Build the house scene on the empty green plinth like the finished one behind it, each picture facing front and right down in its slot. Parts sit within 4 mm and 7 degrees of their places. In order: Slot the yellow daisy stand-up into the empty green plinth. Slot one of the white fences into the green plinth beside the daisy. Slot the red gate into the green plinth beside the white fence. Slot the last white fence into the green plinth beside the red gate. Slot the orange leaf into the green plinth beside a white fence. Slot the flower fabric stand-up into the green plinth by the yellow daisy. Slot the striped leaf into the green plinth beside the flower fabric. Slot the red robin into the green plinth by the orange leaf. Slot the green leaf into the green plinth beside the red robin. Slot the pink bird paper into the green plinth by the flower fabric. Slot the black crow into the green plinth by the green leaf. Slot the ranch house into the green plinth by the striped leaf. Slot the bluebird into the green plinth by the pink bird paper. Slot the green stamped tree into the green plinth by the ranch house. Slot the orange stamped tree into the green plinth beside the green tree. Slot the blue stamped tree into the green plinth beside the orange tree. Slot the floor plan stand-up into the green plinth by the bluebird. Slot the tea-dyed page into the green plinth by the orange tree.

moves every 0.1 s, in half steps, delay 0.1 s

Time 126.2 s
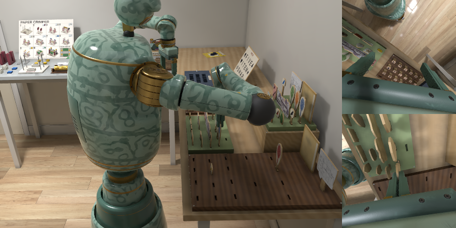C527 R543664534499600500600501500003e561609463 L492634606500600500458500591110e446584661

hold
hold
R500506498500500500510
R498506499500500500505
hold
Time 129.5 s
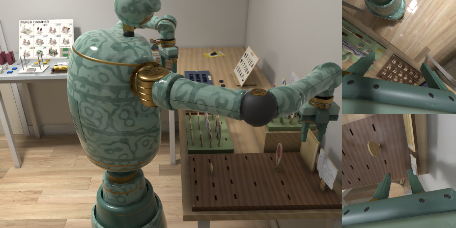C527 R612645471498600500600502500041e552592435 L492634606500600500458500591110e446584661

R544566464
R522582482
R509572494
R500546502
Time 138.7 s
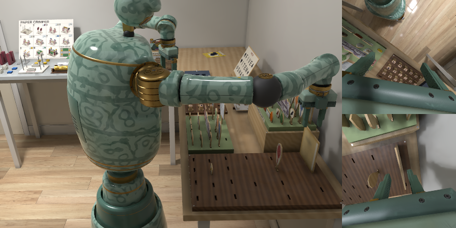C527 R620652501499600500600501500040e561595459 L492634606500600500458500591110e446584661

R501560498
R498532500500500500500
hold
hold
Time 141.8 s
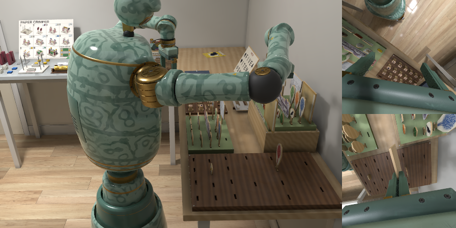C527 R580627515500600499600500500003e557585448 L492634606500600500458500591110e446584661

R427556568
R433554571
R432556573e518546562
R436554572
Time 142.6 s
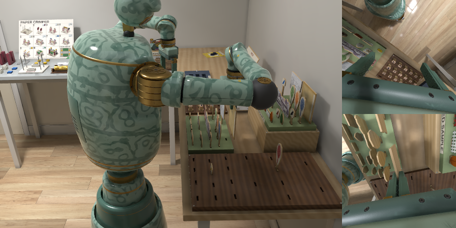C527 R555649542499600499600501501003e563599469 L492634606500600500458500591110e446584661

R484520519
hold
hold
hold
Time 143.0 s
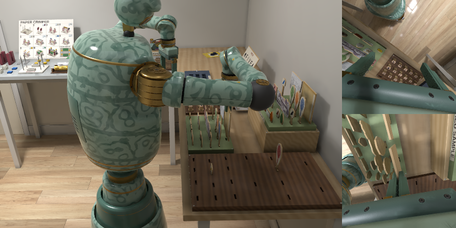C527 R552653545499600499600501501003e562603474 L492634606500600500458500591110e446584661

R500516500
R500530500
R500530498
R500520498
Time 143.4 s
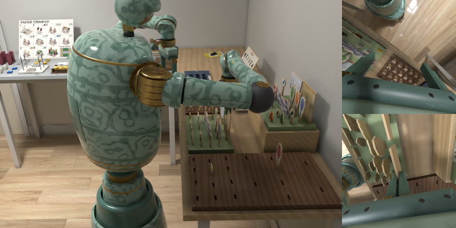C527 R552657545499600499600501501003e562605474 L492634606500600500458500591110e446584661

R500516500
R498518500
hold
R500506498
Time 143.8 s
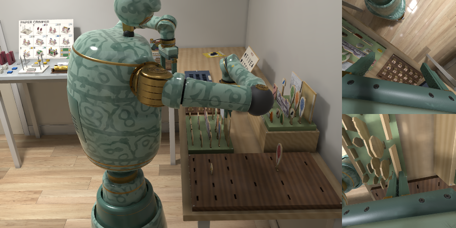C527 R552660545500600500600500501003e562607474 L492634606500600500458500591110e446584661

hold
hold
R500506498500500500510
R500506498500500500505
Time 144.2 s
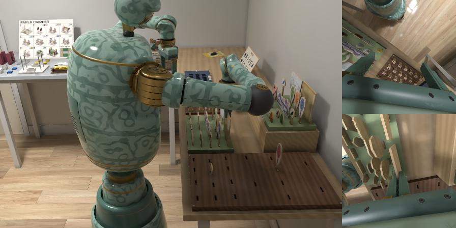C527 R552660545499600499600501501013e562607474 L492634606500600500458500591110e446584661

hold
hold
R498496500
R500490500
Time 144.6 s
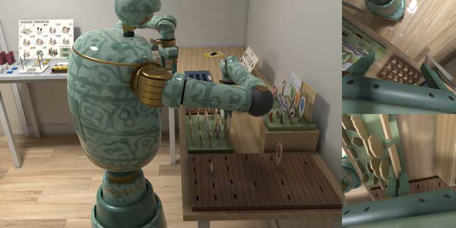C527 R552661545499600499600501501006e562607473 L492634606500600500458500591110e446584661

R500482500
R500476500
R498472500
R498470500
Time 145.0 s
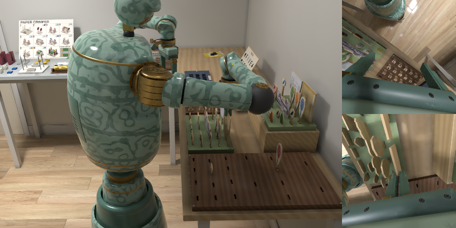C527 R552657545499600499600501501006e562605474 L492634606500600500458500591110e446584661

R500466498
R499450496
R498434490500500500512
R495436458e500468467
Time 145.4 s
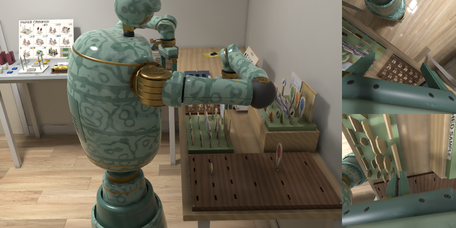C527 R552646545500600500600500501008e563598473 L492634606500600500458500591110e446584661

R492450421
R492474397
R492492387
R491502385
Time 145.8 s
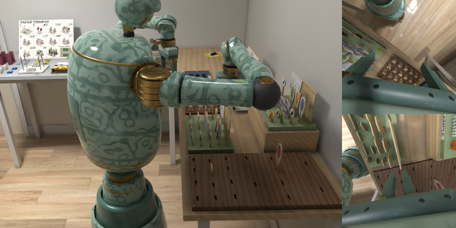C527 R551640526500600500600500501018e560595455 L492634606500600500458500591110e446584661

R490504387
R491504407
R493502432
R497502464
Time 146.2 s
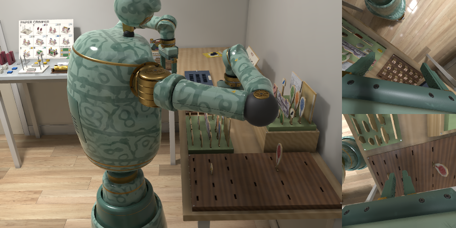C527 R549640506500600500600500501018e552595435 L492634606500600500458500591110e446584661

R499500488
hold
hold
hold
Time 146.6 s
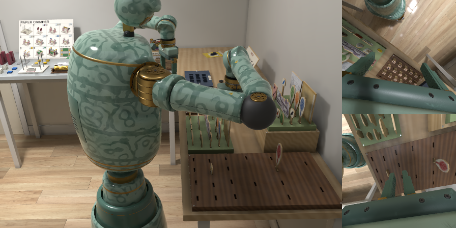C527 R549640505499600500600501501018e551595433 L492634606500600500458500591110e446584661

hold
hold
hold
hold
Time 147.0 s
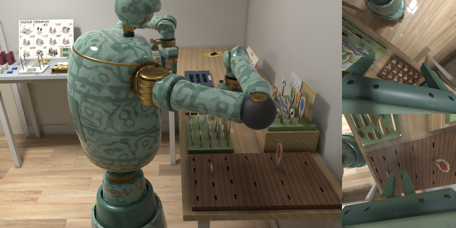C527 R549640505499600499600501501018e551595433 L492634606500600500458500591110e446584661

hold
hold
hold
hold
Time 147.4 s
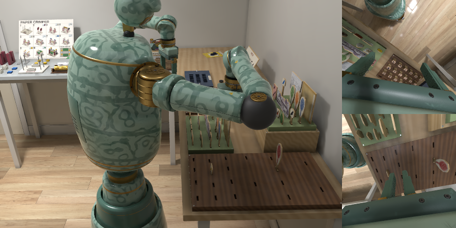C527 R549640505499600499600501501018e551595433 L492634606500600500458500591110e446584661

done
